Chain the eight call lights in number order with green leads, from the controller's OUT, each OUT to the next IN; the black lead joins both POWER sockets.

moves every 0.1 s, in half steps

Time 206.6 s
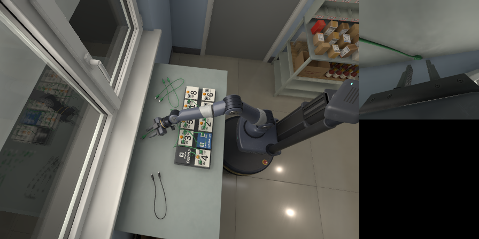C568 R449783335423557470536500407038e573718357

R500502500500500500500
hold
hold
R496498499500502500500
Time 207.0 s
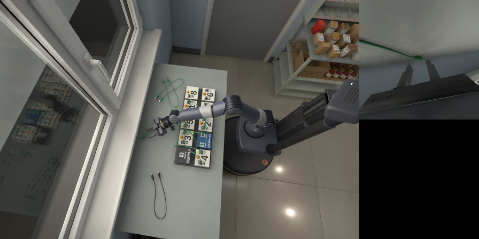C568 R449783335423557471536500407038e573718357

R487502498500504500500
R480506496
R475510495500502500500
R475514493
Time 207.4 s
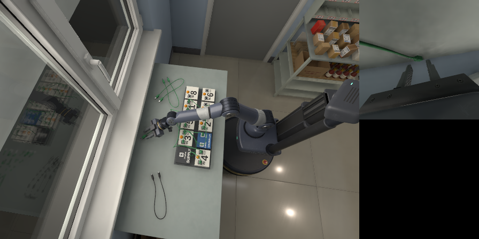C568 R444785333423557472534500406038e569723356

R479518492500502500500
R486516496
R491514498
R496510501
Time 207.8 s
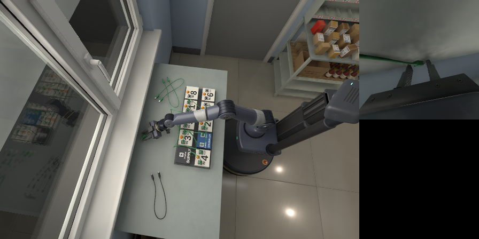C568 R440789332423557473533500406038e566728355

R500504500
hold
hold
R501498502500500500462
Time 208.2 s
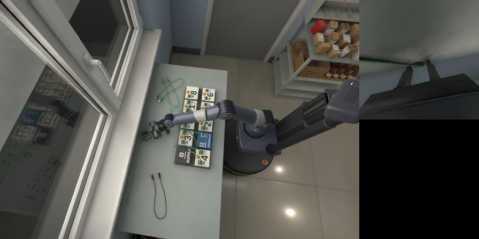C568 R440789332423557473533500406038e566728355

hold
hold
hold
hold
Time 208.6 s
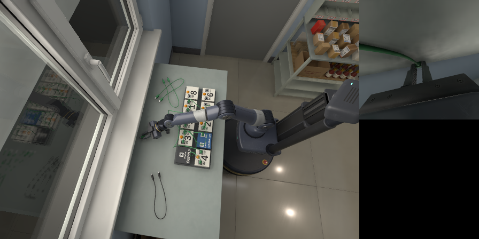C568 R440789332423557473533500406015e565728355

hold
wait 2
R502488501
R505474503
R510448505
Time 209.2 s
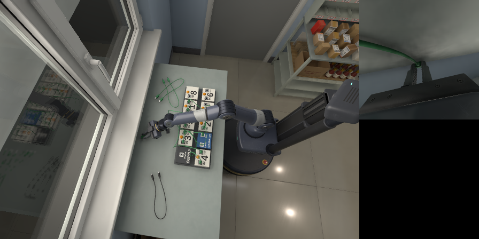C568 R440787332423557473533500406015e566727355

R518428511502496501500
R534410521511488501500
R549404531520482502500
R562408538530472503500
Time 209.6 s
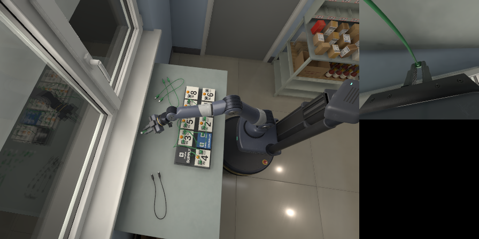C568 R447769336424558471540508409015e574717358

R567426542539464503500
R565444543540460502500
R567454542541460504500
R569464542541458504500
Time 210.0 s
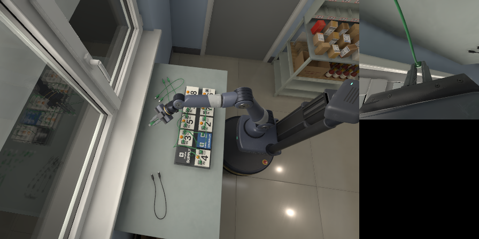C568 R461756346431565469563534430015e586706362

R570470544543460504500
R570476546543460504500
R572480545542460502500
R573484547542460502500
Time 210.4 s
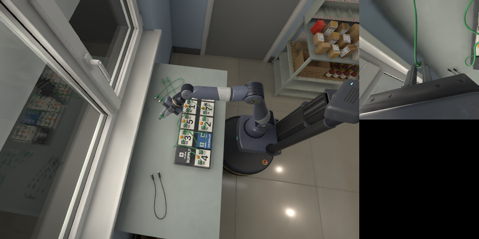C568 R476751355438573471578553467015e596699365

R573486547541460504500
R575488548543460504500
R572492545543460504500
R573494547543460504500
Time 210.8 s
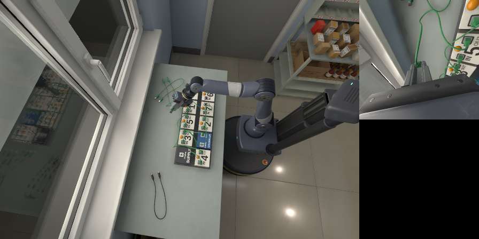C568 R492748365443579477580560509015e608693366

R573496547542460502500
R573496547542460502500
R575498546543460504500
R573498547541460504500
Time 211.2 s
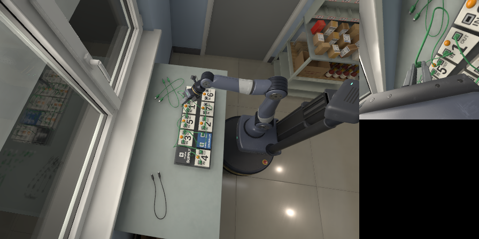C568 R508748376447583486569552551015e621689365

R572500545541460504500
R573502547543460504500
R573502547543460504500
R573504549542460502500
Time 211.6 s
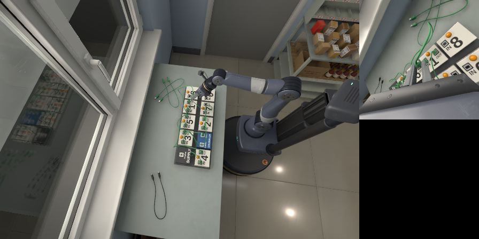C568 R524748386446584496546533582015e635687363

R575508548542462502500
R581516553539464503500
R583528552534468502500
R573556547528476502500
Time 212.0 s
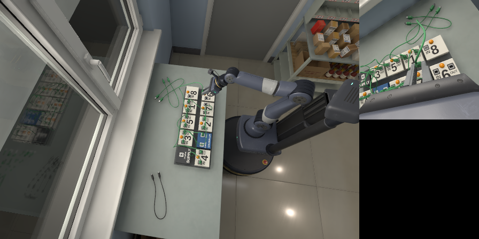C568 R541752397444583505521508597015e648687358

R555580538519484501500
R532586524508492500500
R514578511
R506556505
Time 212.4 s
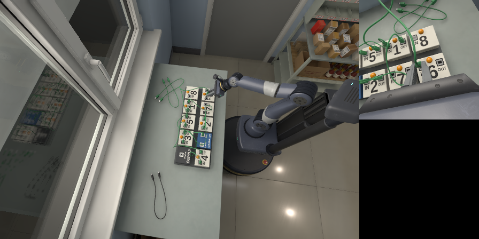C568 R549770402443582507513500599015e647687357

R502532501
R500514500
hold
R500500500
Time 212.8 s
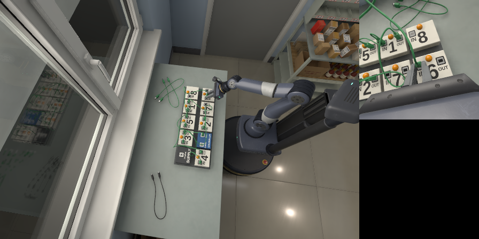C568 R549774402443582507513500599015e645686358

hold
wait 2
R500500500
R498502499
hold
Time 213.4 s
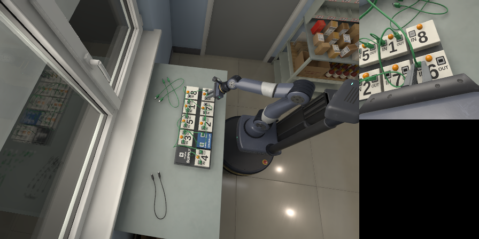C568 R549774402443582507513500599015e645686358

hold
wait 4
R501500502499500498500
R501502502501500498500
R500502500501500498500
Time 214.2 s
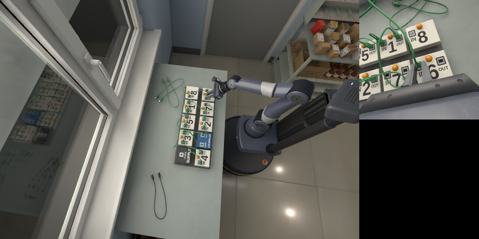C568 R549774403444582508513500599015e645686359

R500506500
R500512500
R500516500
R500514500
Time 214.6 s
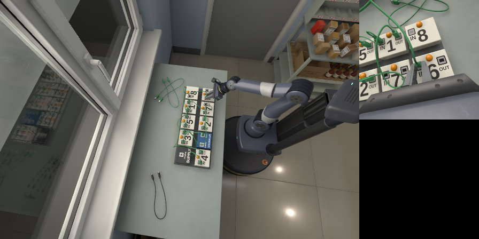C568 R549776402444583508513500599015e644686359

R501516502
R499518502
R499520502499500498500
R499524502
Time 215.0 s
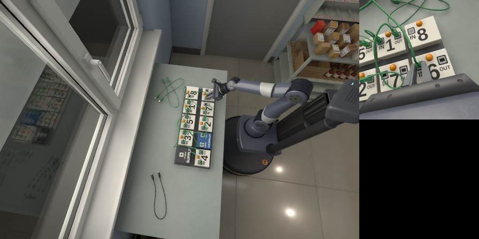C568 R549778402443582508513500599015e643686360

R499528502
R499524502
hold
R499522502
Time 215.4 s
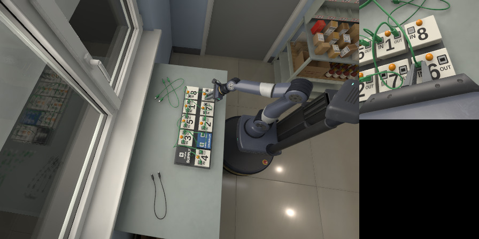C568 R549779402443582508513500599015e643686360

R499516502
R499510502
R499502502
R499494502
